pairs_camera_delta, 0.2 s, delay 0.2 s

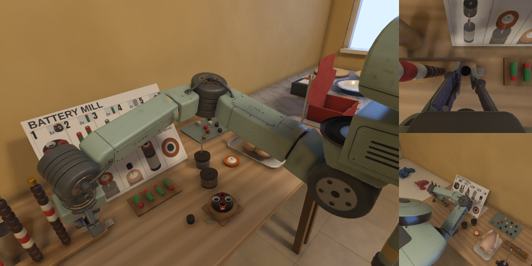R -277 211 552, -26 60 76, 75 -37 55, 18. Base. Camera 510, -5 -86 -50

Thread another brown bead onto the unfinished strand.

position x=+0 y=+4 z=+2 rotation rx=-0.1 ry=+0.2 rz=-0.3 grip=+10 | base forward=+0 left=+0 turn_left=+0.0
